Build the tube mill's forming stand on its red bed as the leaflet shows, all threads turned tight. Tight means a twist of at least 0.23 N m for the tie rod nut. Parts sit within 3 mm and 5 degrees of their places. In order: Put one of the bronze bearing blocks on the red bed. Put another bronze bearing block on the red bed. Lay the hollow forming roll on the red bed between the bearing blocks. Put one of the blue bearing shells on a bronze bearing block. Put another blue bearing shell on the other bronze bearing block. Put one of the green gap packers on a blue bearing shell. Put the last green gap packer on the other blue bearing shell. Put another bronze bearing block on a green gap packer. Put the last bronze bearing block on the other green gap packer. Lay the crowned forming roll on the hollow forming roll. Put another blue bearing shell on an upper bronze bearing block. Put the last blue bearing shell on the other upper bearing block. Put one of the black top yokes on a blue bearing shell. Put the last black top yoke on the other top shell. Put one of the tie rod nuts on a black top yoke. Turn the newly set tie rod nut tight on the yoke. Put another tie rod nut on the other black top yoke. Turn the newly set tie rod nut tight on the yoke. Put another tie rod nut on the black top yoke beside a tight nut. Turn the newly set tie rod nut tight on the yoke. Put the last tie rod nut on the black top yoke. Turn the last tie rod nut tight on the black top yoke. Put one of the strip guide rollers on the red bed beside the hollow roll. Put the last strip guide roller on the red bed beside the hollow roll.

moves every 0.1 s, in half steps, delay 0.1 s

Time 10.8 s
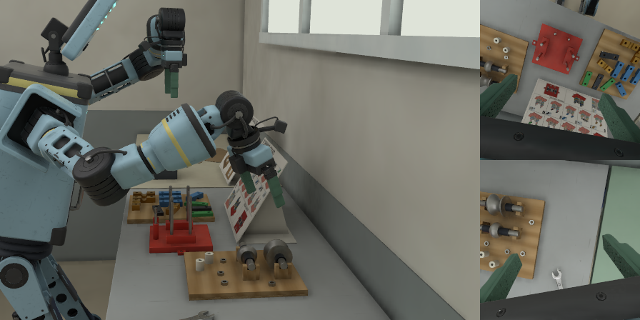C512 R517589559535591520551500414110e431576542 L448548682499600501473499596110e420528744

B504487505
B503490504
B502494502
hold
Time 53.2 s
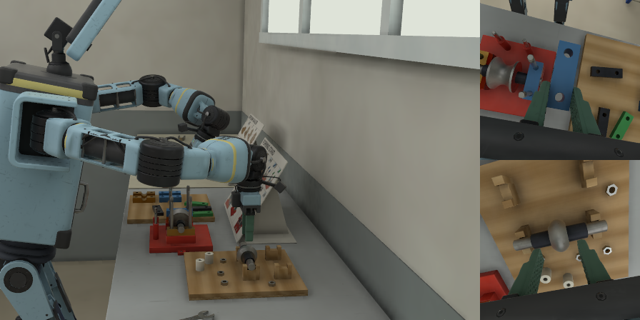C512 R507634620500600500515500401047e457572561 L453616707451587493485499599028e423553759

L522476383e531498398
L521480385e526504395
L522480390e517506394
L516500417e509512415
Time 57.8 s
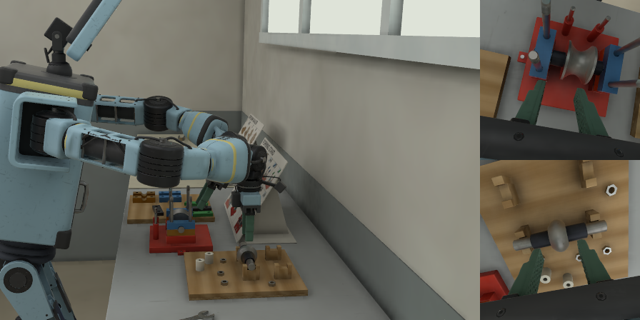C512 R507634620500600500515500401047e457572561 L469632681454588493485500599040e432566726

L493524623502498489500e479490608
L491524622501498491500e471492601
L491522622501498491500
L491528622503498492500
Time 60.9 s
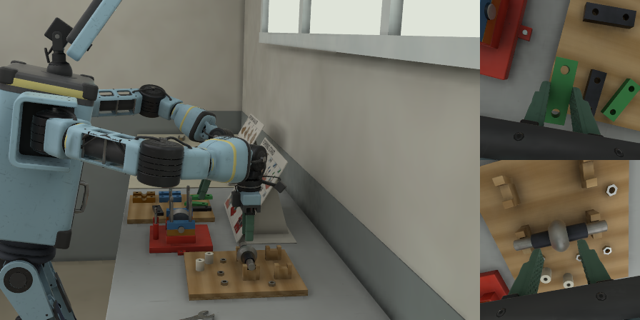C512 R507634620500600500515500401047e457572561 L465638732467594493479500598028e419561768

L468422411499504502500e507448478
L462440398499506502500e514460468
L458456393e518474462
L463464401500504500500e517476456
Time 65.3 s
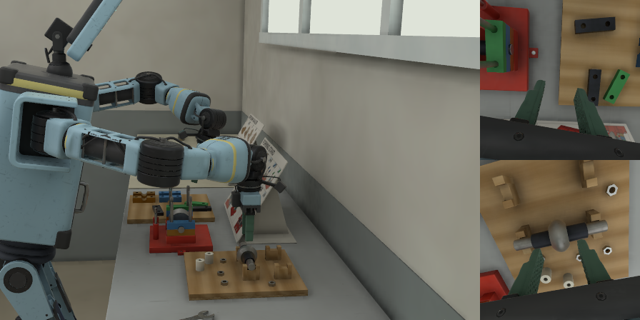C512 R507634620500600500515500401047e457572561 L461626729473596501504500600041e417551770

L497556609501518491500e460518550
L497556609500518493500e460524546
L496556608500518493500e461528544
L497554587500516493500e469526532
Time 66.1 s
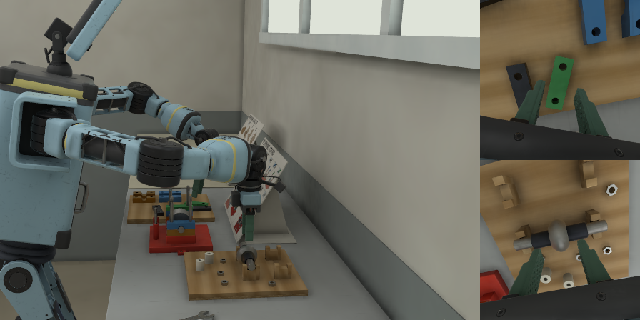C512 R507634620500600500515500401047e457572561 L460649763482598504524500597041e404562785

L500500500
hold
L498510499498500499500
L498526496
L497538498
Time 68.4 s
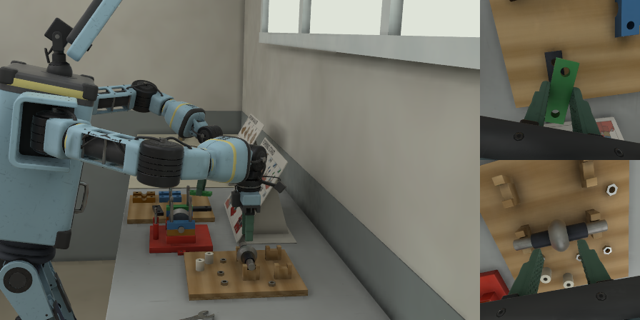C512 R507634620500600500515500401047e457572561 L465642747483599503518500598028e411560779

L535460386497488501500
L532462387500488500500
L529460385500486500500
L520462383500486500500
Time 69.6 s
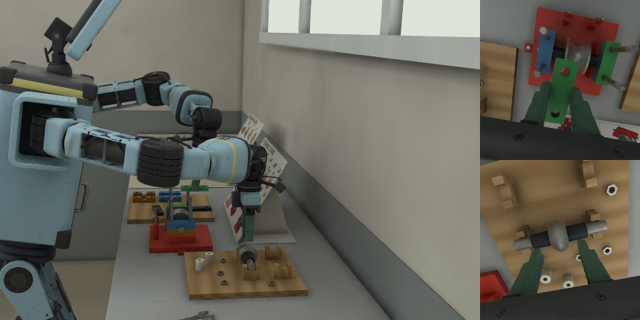C512 R507634620500600500515500401047e457572561 L464617674483599499489499599028e430547736

L474510471500496500500
L489512488
hold
hold
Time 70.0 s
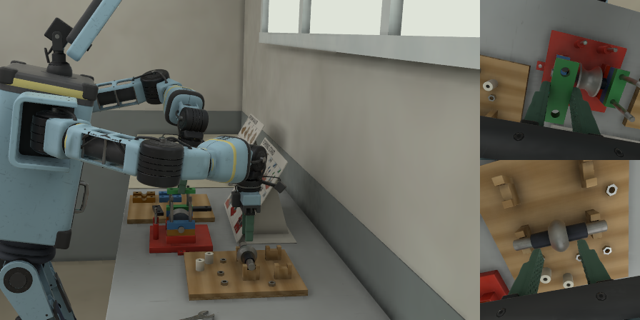C512 R507635620500600500515500401047e457572561 L456618666483599498485500599028e430547733

hold
L499508502
L501516503
L501516503
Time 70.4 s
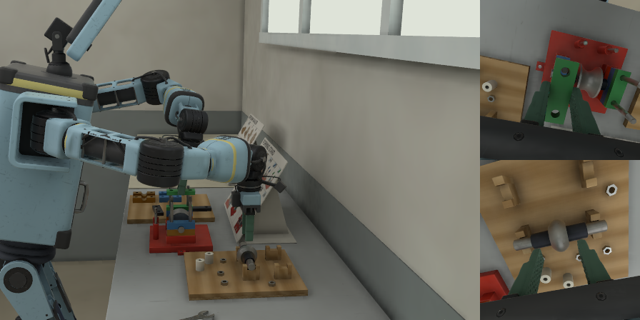C512 R507634620500600500515500401047e457572561 L456620666483598498485500599028e430547733

L501514503
L500514500
L500514500
L500508500
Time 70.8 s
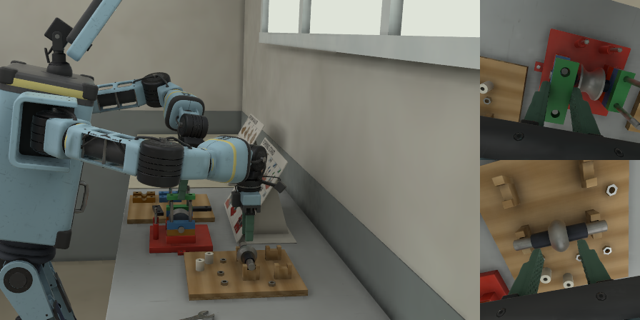C512 R507634620500600500515500401047e457572561 L456623667483598498485500599028e431549733

hold
hold
L500524500
L500552500
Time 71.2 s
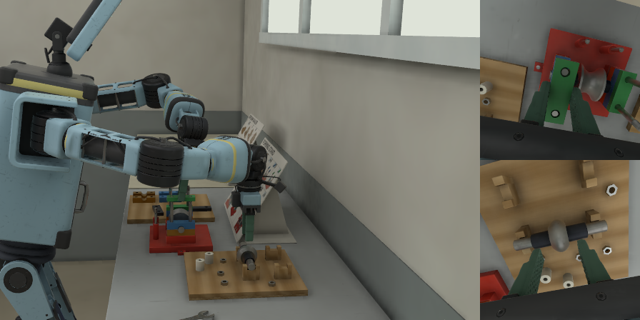C512 R507634620500600500515500401047e457572561 L456624667483599498485500599028e431550733

L500564500
L500560500
L500548500e503524492
L500532500e503514492
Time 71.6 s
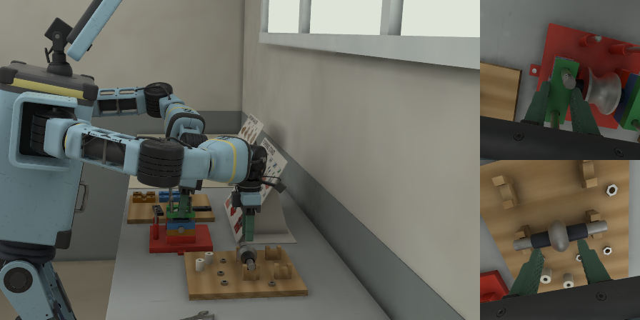C512 R507634620500600500515500401047e457572561 L456638667483598498485500599028e432557732

L500516500e501506496
hold
hold
hold
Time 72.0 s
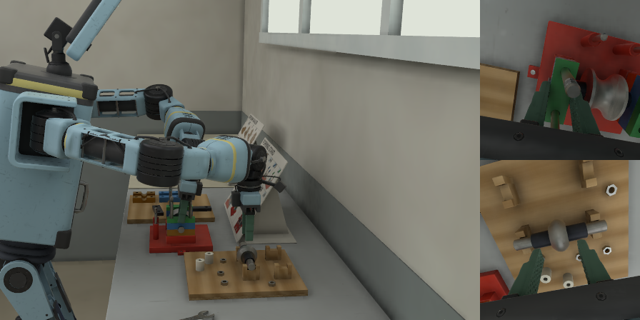C512 R507634620500600500515500401047e457572561 L456641667483598498485500599028e432559731

L500504500500500500510
L500504500500500500509
hold
hold
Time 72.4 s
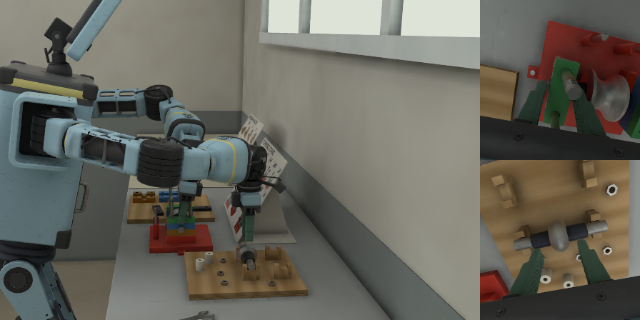C512 R507635620500600500515500401047e457572561 L456641667482598498485499599037e432559731

L503482499
L509452501
L515420503
L517396504
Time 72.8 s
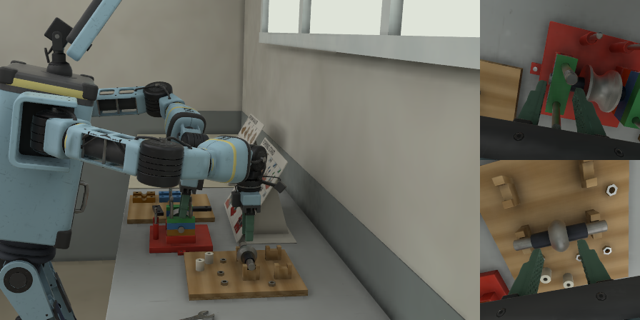C512 R507634620500600500515500401047e457572561 L458634667483598498485499599037e432557731

L512386518
L505388539499500502500e483438537
L489420567499500504504e476450561
L469468594499500504500e472474589
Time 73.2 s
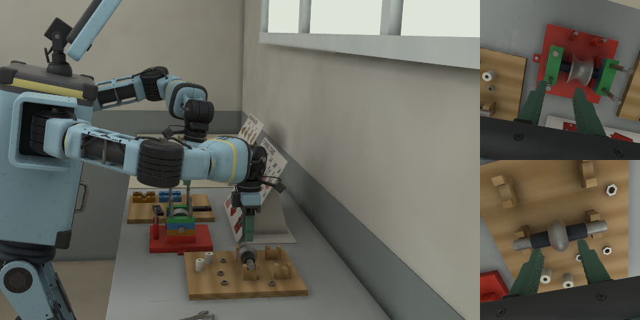C512 R507635620500600500515500401047e457572561 L460610673483598497485500599037e429544736

L456508610498500506500e466496605
L452534612500500507500e462510604
L450542608501500506500e456516598
L448546607500500507500e451520595
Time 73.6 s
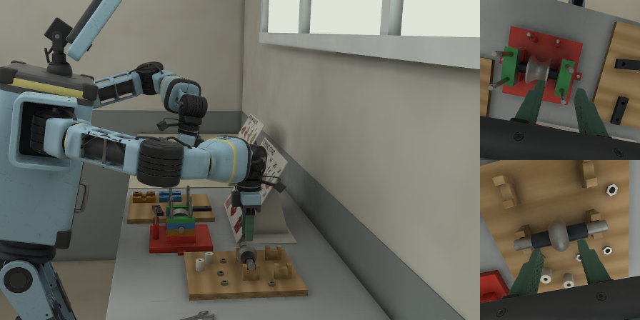C512 R507634620500600500515500401047e457572561 L450612696479598497485500599041e422542758

L449544606e446520589
L450546608501500506500e439522584
L450544608500500507500e434524578
L450544608500500507500e431524572
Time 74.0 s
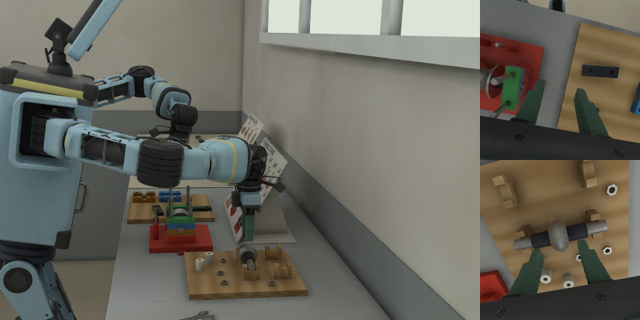C512 R507634620500600500515500401047e457572561 L439622720475597496485500599041e409546778

L448544607501500506500e424526567
L449542606501500506500e421524561
L450542608501500506500e420522552
L448546607500500507500e421526546
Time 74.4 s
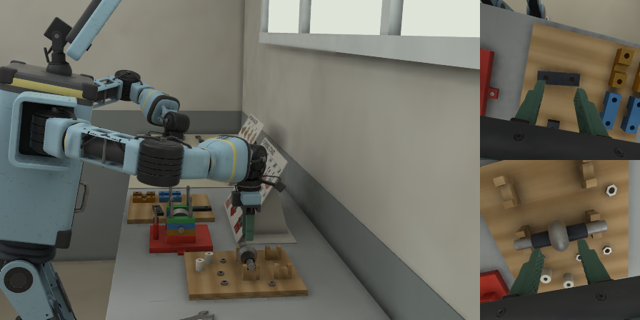C512 R507634620500600500515500401047e457572561 L427632743471595495485500599041e392552793

L450542608501500506500e419524540
L450544608501500506500
L459544588e437534523
L474552554501500503500e465536513
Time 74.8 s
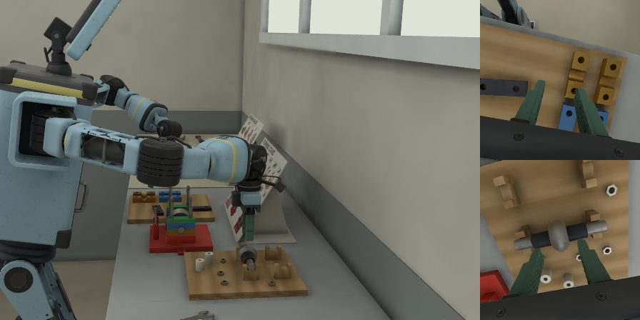C512 R507634620500600500515500401047e457572561 L416642766467594495485500599041e374558802

L490540527
L496518509502500501500
L499504502
hold
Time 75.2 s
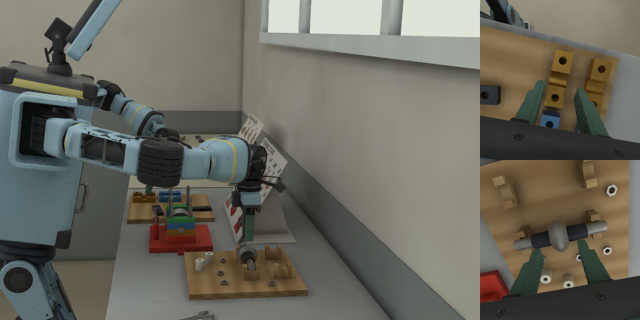C512 R507634620500600500515500401047e457572561 L413648772466594495485500599041e370563804

hold
L499518497
L499534494
L501540496
L501534498
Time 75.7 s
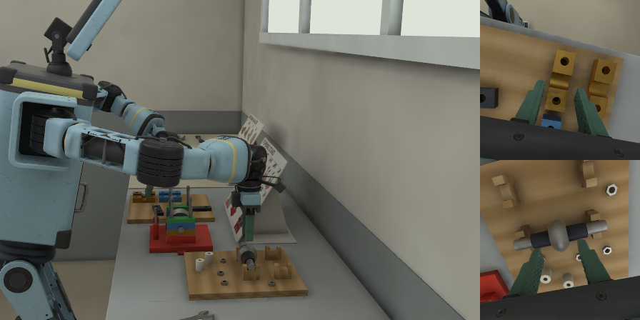C512 R507634620500600500515500401047e457572561 L413652771466594495485500599041e371564803

L500520500
hold
L500500500
L500500500499500497476
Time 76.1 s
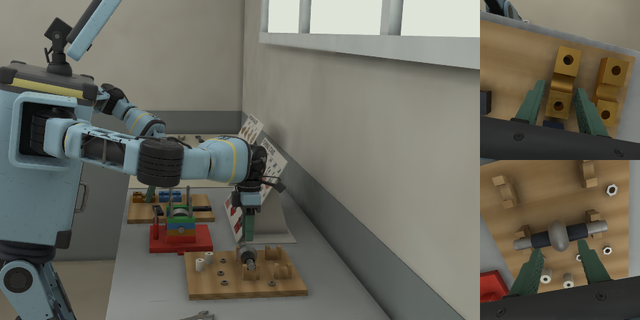C512 R507634620500600500515500401047e457572561 L413657771466594495485500599041e373566803

hold
L500500500500500500500
hold
hold
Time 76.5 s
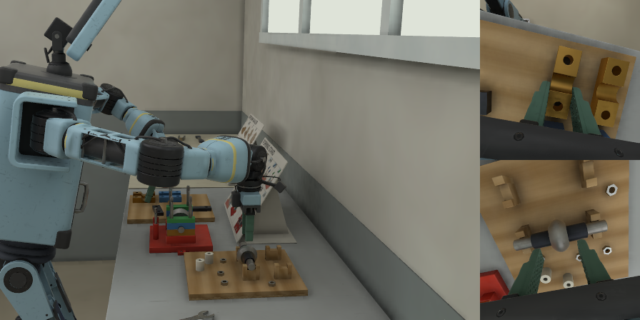C512 R507634620500600500515500401047e457572561 L413657771467594495485500599028e372566803

hold
L501472498
L504442493
L516420472
L530414448e530464491
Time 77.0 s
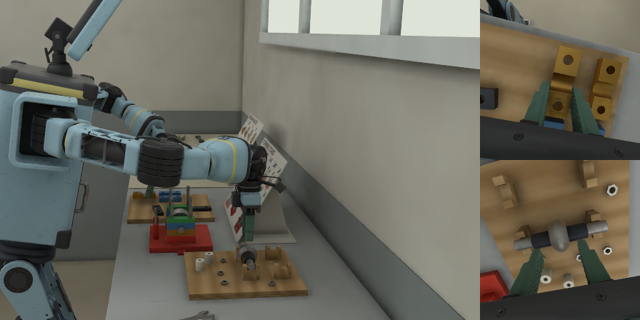C512 R507634620500600500515500401047e457572561 L414651770467594495485500599028e370564804

L544428423e559466479
L554448408e579474468
L556460401e587480459
L556464401e589482453
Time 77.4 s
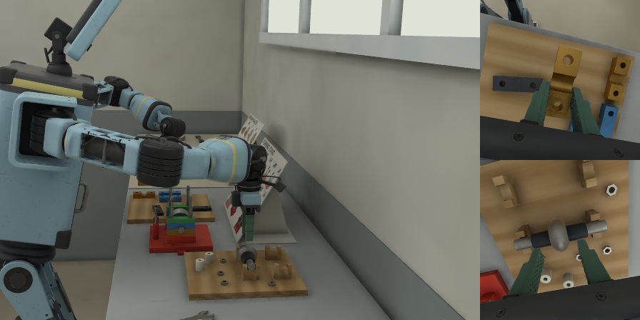C512 R507634620500600500515500401047e457572561 L422636755467594496485499599028e382558799

L555462399e586482447
L555460402e579482442
L556460401498500499500e575482434
L555462399e572484428
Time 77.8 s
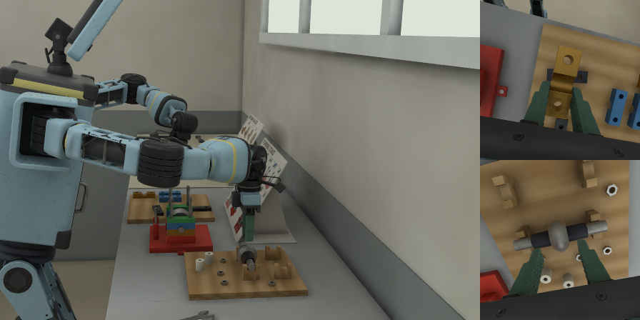C512 R507634620500600500515500401047e457572561 L435628734466594496485499599028e401554788

L555462402e568484423
L554464404e563488419
L553464406e554490418
L549466412e547490418
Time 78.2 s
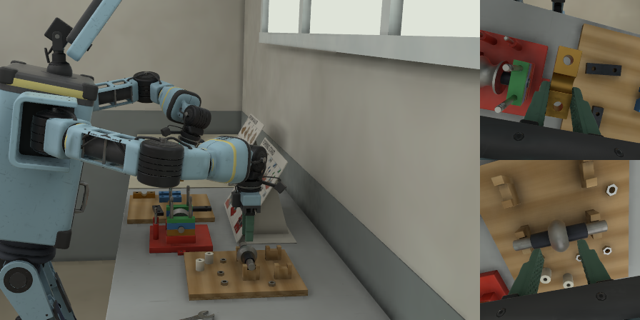C512 R507635620500600500515500401047e457572561 L447620712466594496485499599028e416551771

L533490440499500502500e531500442
L517512468
L508510488
hold
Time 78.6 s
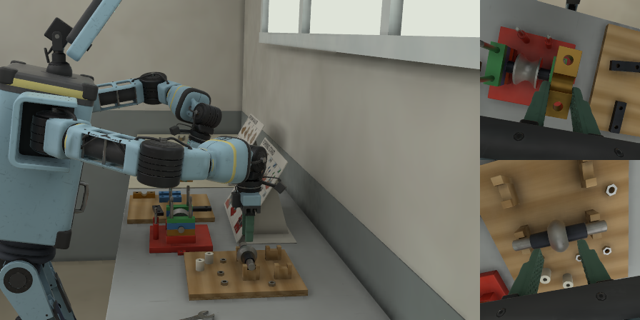C512 R507635620500600500515500401047e457572561 L455617698466594495485499599028e424551757

hold
hold
L497508501
L496516499
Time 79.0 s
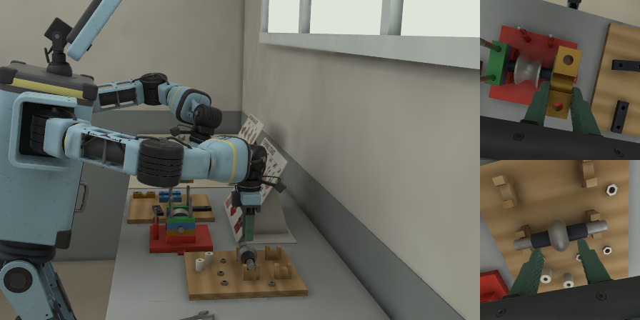C512 R507634620500600500515500401047e457572561 L455618698466594495485500599028e424551757

L496518499
L498516499
L500514500
L500512500
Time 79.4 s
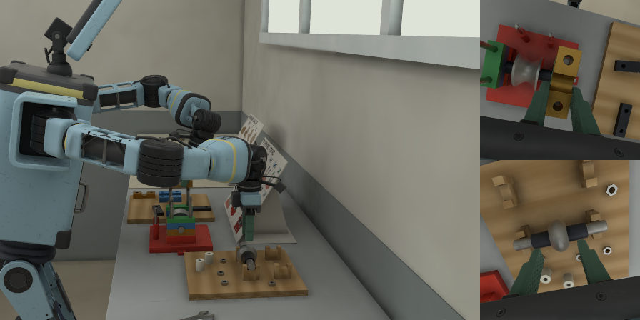C512 R507634620500600500515500401047e457572561 L454621697466594495485500599028e424553757

L500506500
hold
L500498500
hold
L500502500
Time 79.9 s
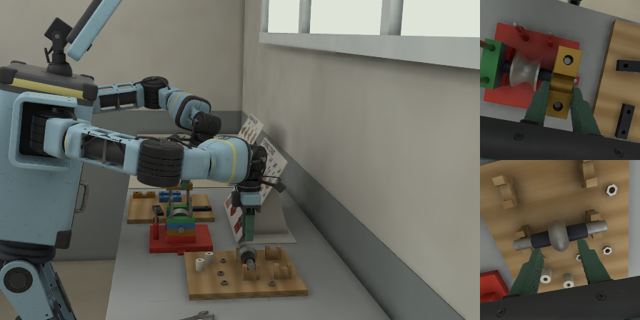C512 R507634620500600500515500401047e457572561 L455623697466594495485500599028e425554757

L500520500
L500540500
L499550502
L501548503
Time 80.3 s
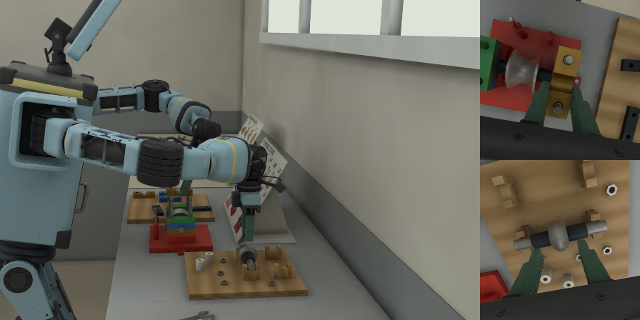C512 R507635620500600500515500401047e457572561 L454630698466594495485500599028e425557756

L502538501
L500528500
L500512500
hold
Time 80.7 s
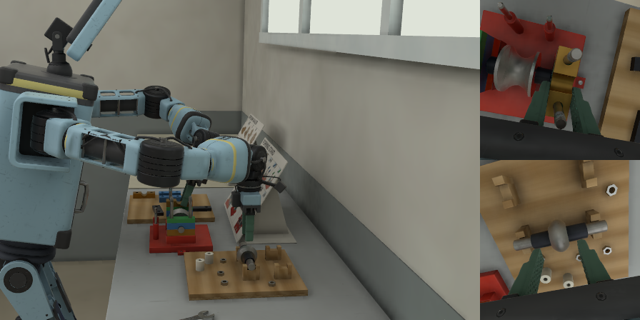C512 R507634620500600500515500401047e457572561 L455637698466594495485500599028e426562756

hold
L500506500500502500510
L500506500500502500508
hold
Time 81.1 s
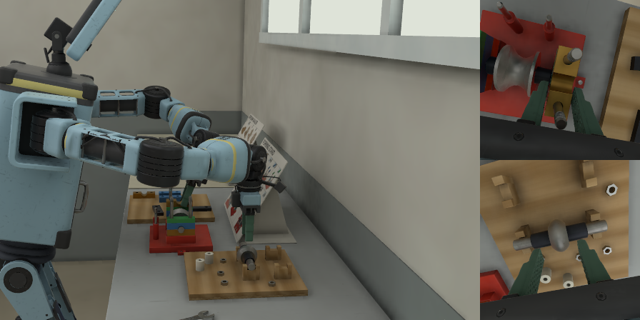C512 R507635620500600500515500401047e457572561 L455638698466594496486499599037e426562756

L500498500
L504482501
L515454503e498470499
L524426511e496456502
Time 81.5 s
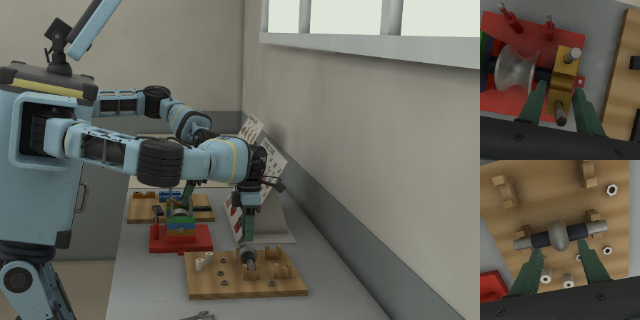C512 R507634620500600500515500401047e457572561 L455635698466594496486499599036e426562755

L525404524500500500500e492450509
L506424549500498500504e480458534
L474470583e460478572
L448514604e445498593
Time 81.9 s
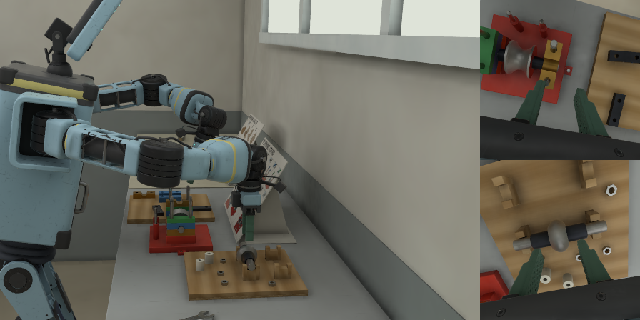C512 R507634620500600500515500401047e457572561 L458619706467594495485500599040e424552759

L440530609e436506592
L439534606e431510586
L438534605e427512581
L439534603e424514575
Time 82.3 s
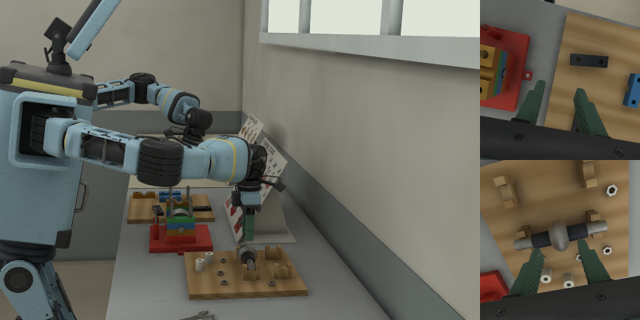C512 R507634620500600500515500401047e457572561 L445625730467594495485500599040e409552779

L440532604e420514567
L438532608e411514561
L438534608e412516552
L439534606502500501500e412516545
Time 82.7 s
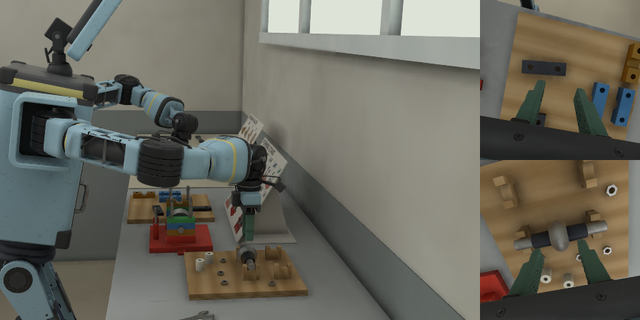C512 R507634620500600500515500401047e457572561 L431632753467594494485501599040e391556795

L440532604e414516536
L438532608e412516531
L436534607
L448540586502500501500
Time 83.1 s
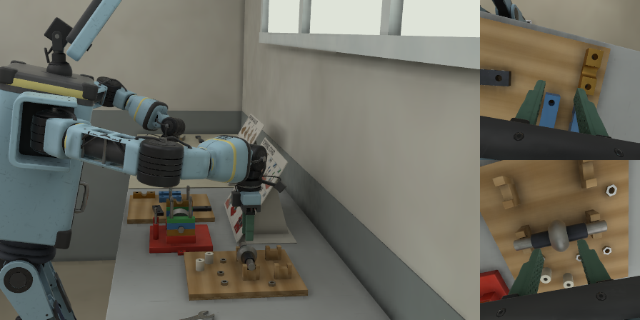C512 R507634620500600500515500401047e457572561 L417640776466594494485501599040e371559803

L470544552
L487538523
L497518508
hold
